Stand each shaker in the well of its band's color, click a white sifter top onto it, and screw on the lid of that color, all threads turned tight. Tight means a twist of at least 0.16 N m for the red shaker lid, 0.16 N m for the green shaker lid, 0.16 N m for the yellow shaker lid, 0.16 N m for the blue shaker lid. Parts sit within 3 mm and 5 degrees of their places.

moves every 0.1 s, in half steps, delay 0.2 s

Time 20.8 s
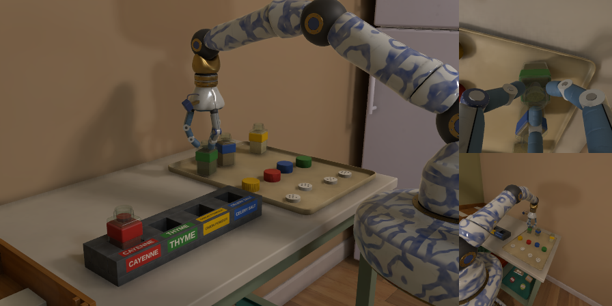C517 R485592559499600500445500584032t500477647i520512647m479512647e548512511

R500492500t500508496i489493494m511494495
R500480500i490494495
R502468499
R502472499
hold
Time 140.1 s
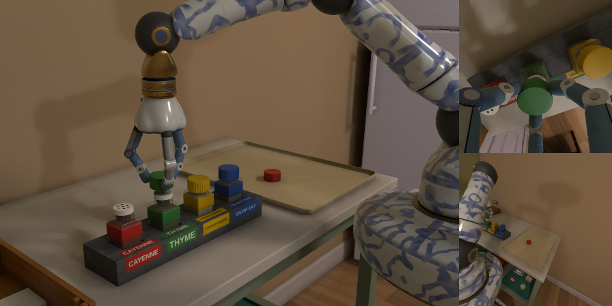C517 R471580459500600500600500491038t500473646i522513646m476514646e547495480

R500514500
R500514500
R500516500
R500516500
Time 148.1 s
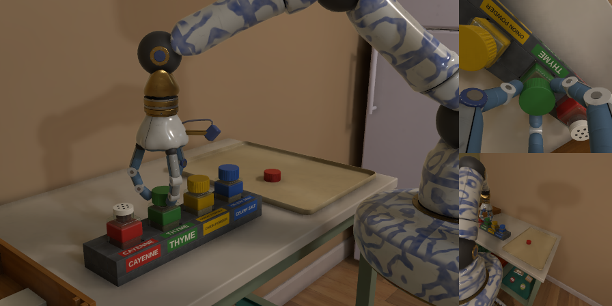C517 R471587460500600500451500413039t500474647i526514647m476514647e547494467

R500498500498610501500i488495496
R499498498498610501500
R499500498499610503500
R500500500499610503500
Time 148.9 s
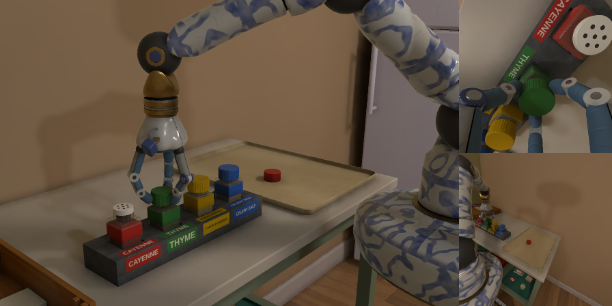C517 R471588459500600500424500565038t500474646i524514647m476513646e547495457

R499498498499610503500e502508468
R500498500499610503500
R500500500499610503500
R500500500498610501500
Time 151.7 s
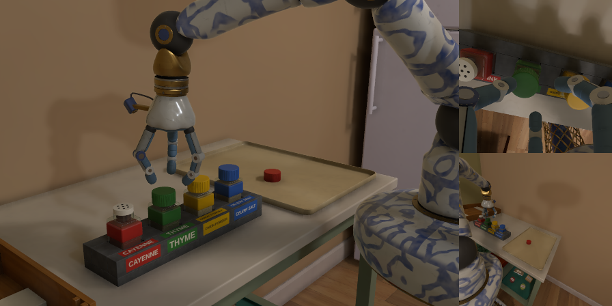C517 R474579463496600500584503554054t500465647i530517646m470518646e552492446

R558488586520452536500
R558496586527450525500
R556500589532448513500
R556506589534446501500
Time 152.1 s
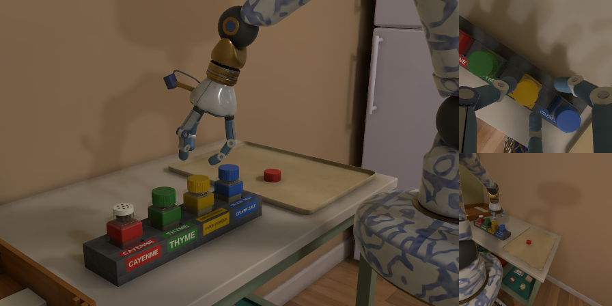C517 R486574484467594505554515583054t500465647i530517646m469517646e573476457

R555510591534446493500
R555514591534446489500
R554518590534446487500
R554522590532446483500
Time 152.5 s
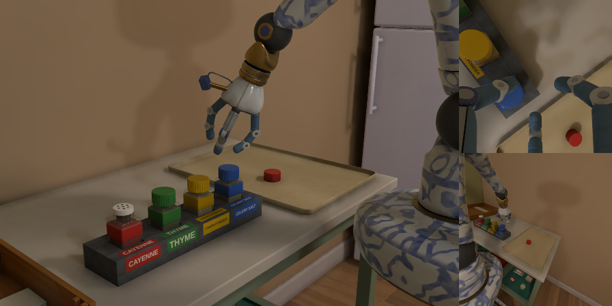C517 R497575501462592511520496598054t500465647i530517646m469517646e583472466

R553526590531446479500
R552530588522446472500
R549532585512448465500
R547538586500450460500
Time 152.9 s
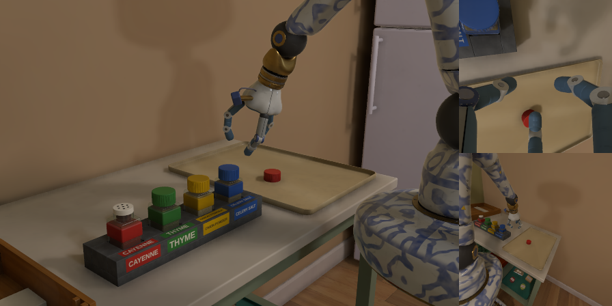C517 R510580520467593518478474594054t500465647i530517646m469517646e584472472

R546544584490452457500
R544550578488456464500e431548565
R539556569487460473500
R528554548491470484500
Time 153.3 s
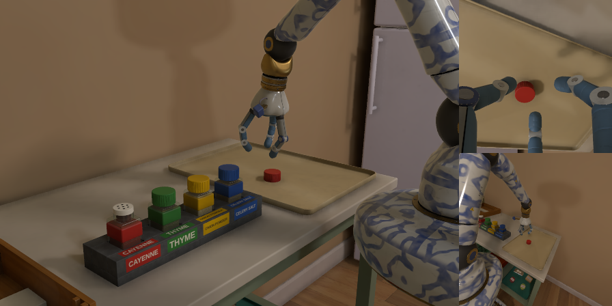C517 R522590540491599507434489575054t500465647i530517646m469517646e572478484

R514548525496484495500
R504530507500494500500
hold
R500500500502500499500
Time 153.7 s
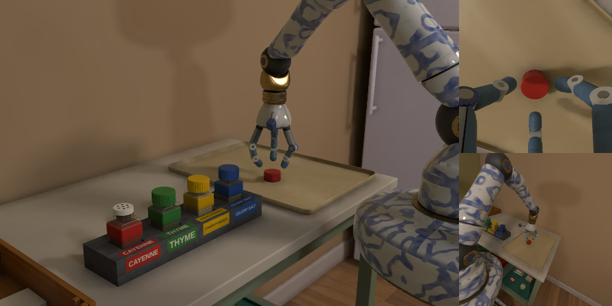C517 R528601549500600499421500561054t500465647i530517646m469517646e563486495

hold
hold
R501508502
R501518504
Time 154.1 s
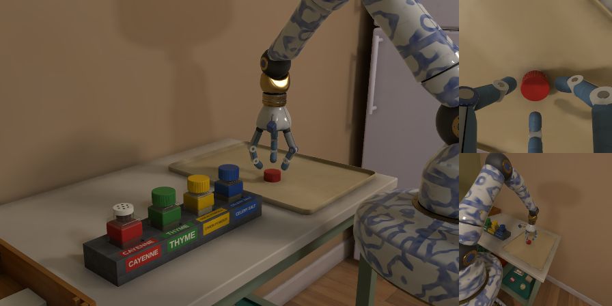C517 R528601549500600500421500561054t500465647i530517646m469517646e563487496

R501526504
R501528502t500501500i499500500m501500500
R500524500t500505500i496498500m504498500
R500516500
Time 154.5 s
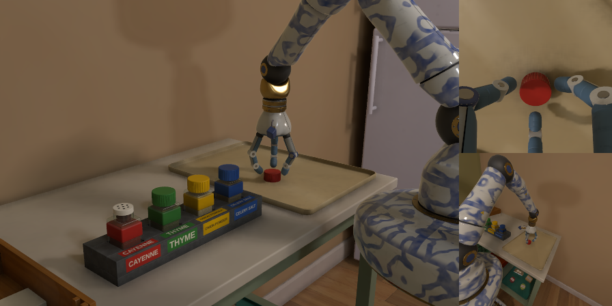C517 R528605549500600500421500561054t500465647i530517646m469517646e562489497

Rt500505500i496498500m504498500
R500502500t500505500i496498500m504498500
Rt500505500i496498500m504498500
Rt500505500i496498500m504498500
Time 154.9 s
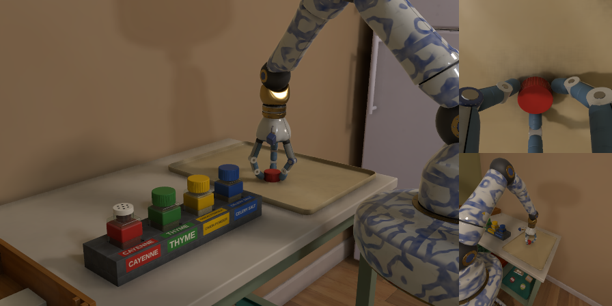C517 R528609549500600500421500561044t500471647i526515646m474515646e560490498

R500496500t500501499i499499499m502499499
R500490500t500504498i495496498m506496498
R500478500t500508497i490494496m510494496
R500468500t500509497i489494496m511493496
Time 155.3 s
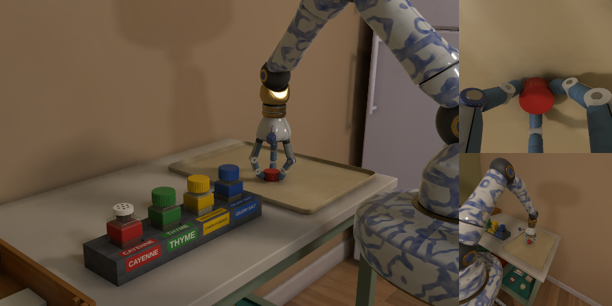C517 R528608549500600500421500561040t500473647i525514646m475515647e560490498

R500474500
hold
hold
hold
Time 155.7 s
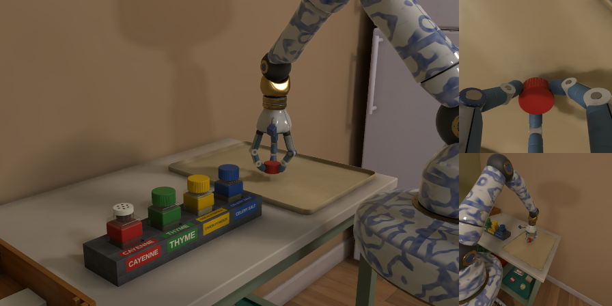C517 R528603549500600500421500561038t500474646i524514646m476514646e562488497

R494478487501492502500
R484458470504480505500
R471446449511460509500
R459442433518442515500
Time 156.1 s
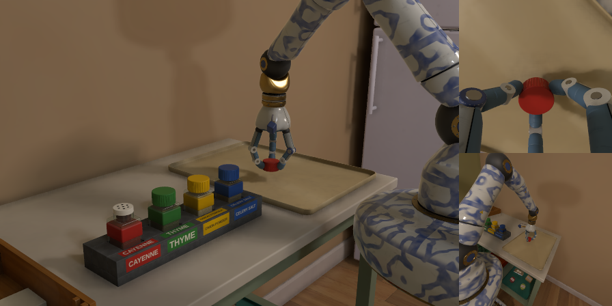C517 R527601549500600501420499559038t500474646i524514646m476514646e563487496

R456446424523434518500
R457452426525432519500
R456460428525430517500
R456464428526428515500
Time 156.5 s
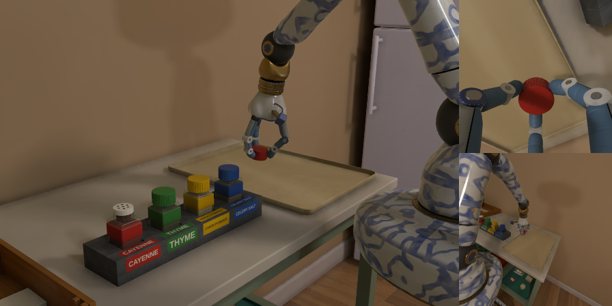C517 R517588533484598512403483516038t500474646i524514646m476514646e574477485

R456466430525428511500
R458468430525428505500
R456470430523426499500
R456472430521426493500
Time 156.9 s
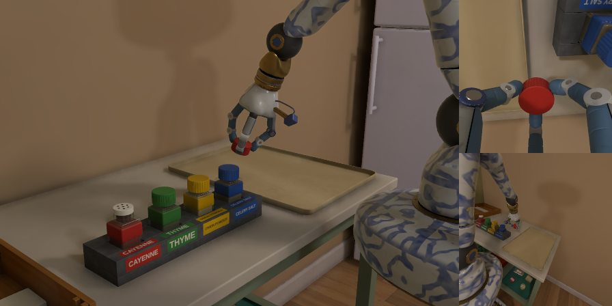C517 R508581520468593517409475466038t500474646i524514646m476514646e584472477

R457476432523428493500
R455478435523428493500
R455480433523426494500
R457482432523426494500
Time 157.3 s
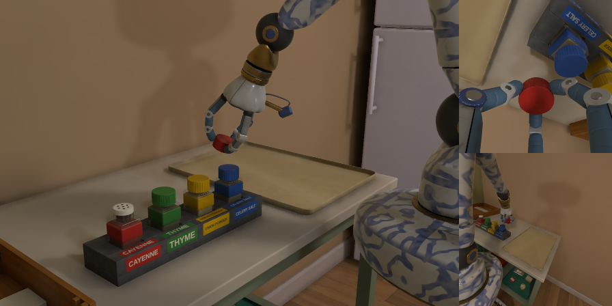C517 R497575503462592513447490416038t500474646i524514646m476514646e586471475

R456484430524428496500
R454486431524428496500
R454488431524426496500
R454488431523426494500
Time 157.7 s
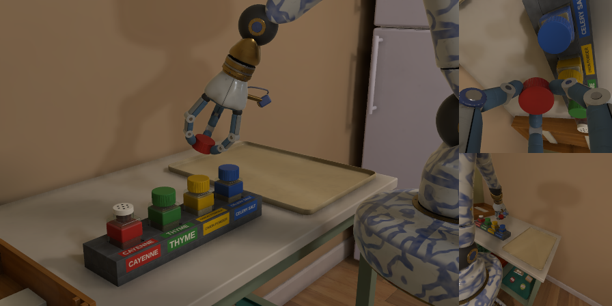C517 R487571488460591508500509400038t500474646i524514646m476514646e583472474

R452490430522428489500
R449494426522428482500e438526497
R449498426520430477500
R449500426516430472500
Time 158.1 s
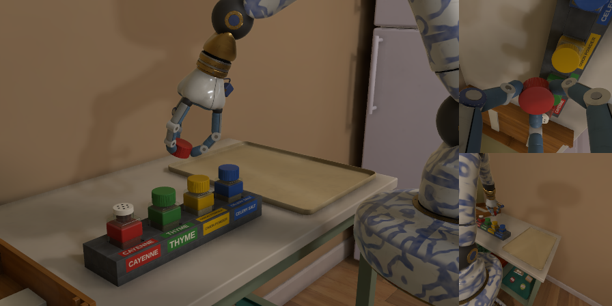C517 R477569472464593502554522419038t500474646i524514646m476514646e575475475

R447506427513432468500
R445512421513432468500
R444522417510434473500
R449532422506440479500
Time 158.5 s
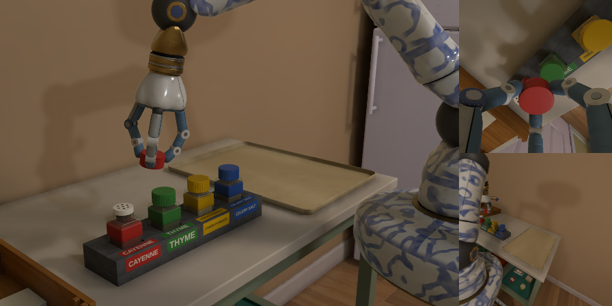C517 R466569456486599499591512461038t500474646i524514646m476514646e556486474

R467538450503458489500
R484538476501476496500
R496522493500490500500
R497506499
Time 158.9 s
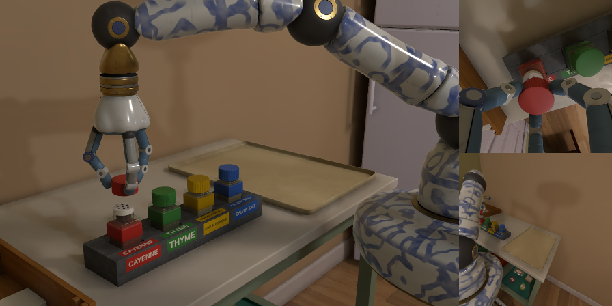C517 R457577442500600500600500499038t500474646i524514646m476514646e536508465

R500498500501500502500
R500498500
R498500501
R498506501
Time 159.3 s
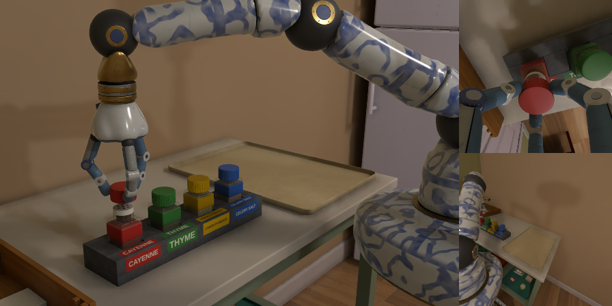C517 R457579442500600500600500502038t500474646i524514646m476514646e535510465

R497512503i489495496m510493495
R497514503
R498516501
R500516500
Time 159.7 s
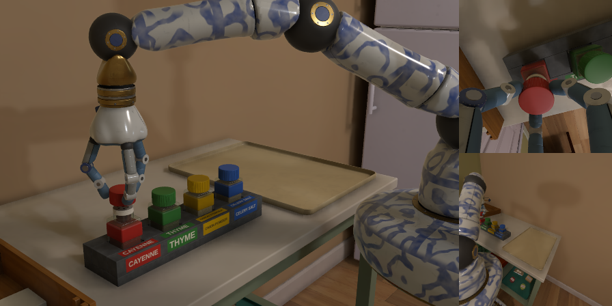C517 R456580442500600500600500502038t500474646i524514646m476514646e535510465

R502514499
R501514502
R500516500
R500510500
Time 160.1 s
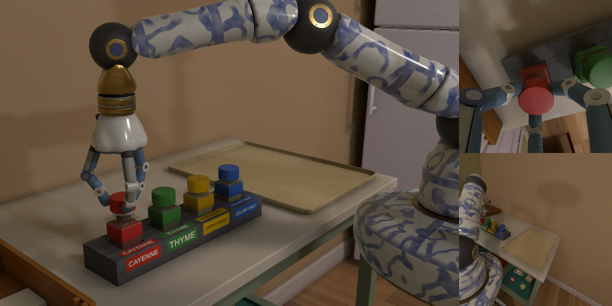C517 R456584442500600500600500502038t500474646i523514646m476513646e534511465

hold
hold
R500504500500506500500
R500506500500514500500
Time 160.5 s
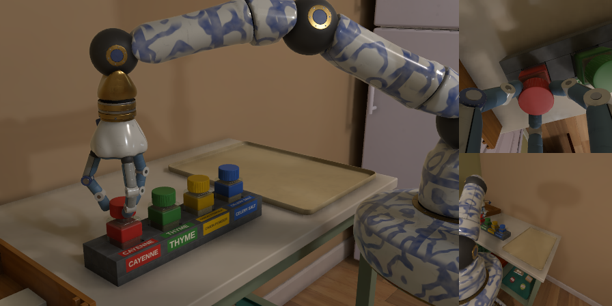C517 R456586442500600500600500502038t500474646i523514646m476513646e534512465

R500504500500524500500
R500504500500538500500
R500504500498566501500
R500502500499592503500
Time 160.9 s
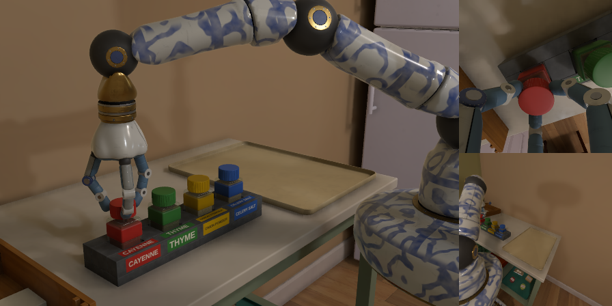C517 R456586442500600500599500488038t500474646i523514646m476513645e534512465

R500502500499604503500
R500504500498606501500
R500502500498606501500
R500502500498606501500
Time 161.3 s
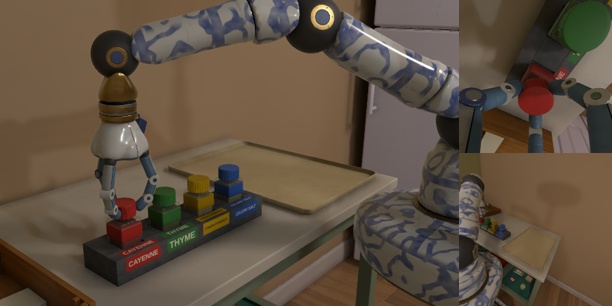C517 R456586442499600500569500428038t500474646i523514646m476514645e535511463

R499502498498606501500
R499502498499606503500
R499502498499606503500i490494496m509494497
R499502498498606501500
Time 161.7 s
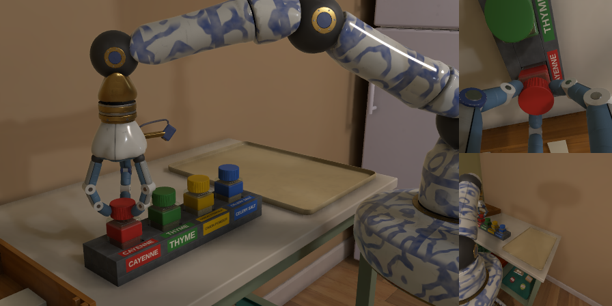C517 R456586442500600500497500400038t500474646i524513646m476514645e535510460

R499502498498606501500e503502478
R499502498499606503500
R501502497499608503500
R499502498496606501500
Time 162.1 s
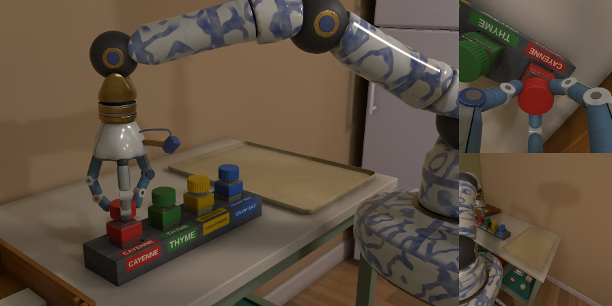C517 R456587443500600500433500425038t500474646i524513646m476513646e536510456

R499502498498606501500
R501502497499606503500
R501502497499606503500
R499502498499606503500
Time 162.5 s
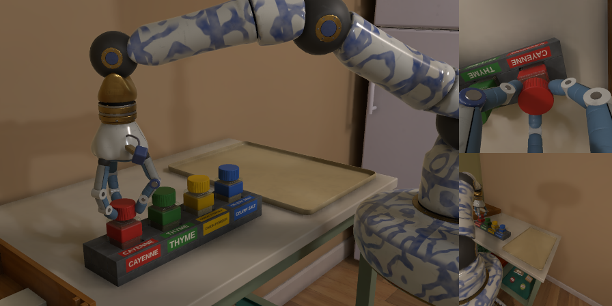C517 R456587442500600500400500506038t500474646i523513646m476513646e536510453

R499502496498606501500
R499502496498606501500
R499502498499604503500
R501504497499606503500
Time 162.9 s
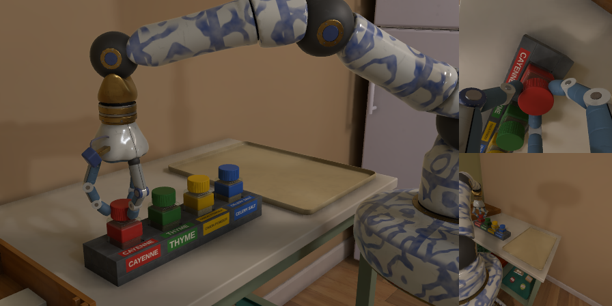C517 R456587442500600500435500576038t500474646i523513646m476514646e537511449

R501502497499606503500
R499502498498606501500e501510479
R499504496498606501500
R499504496499604503500
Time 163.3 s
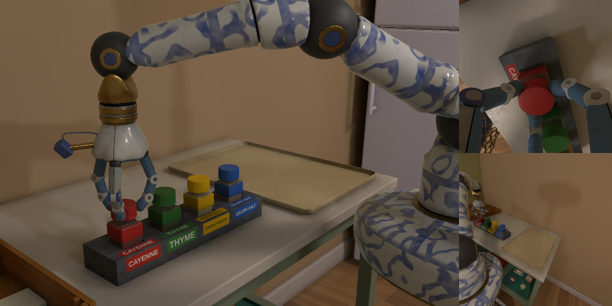C517 R456587442500600500510500600038t500474646i523514646m476514646e537511446

R499504498499604503500
R499504498498602501500t500506498i492496497m507494497
R499504498498584501500t500502499i497499499m502498499
R499502498500560500500t500499500i500501500m499500500
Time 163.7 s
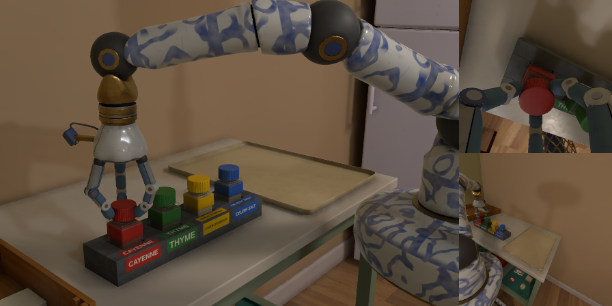C517 R456587442500600500578500563038t500475646i524514646m476514646e537513442

R501502497500532500500t500499500i501500500m499501500
Rt500498500i501501500m498501500
R499502498t500497500i501501500m497501500
R499500498500500500500t500493500i504503500m495502500
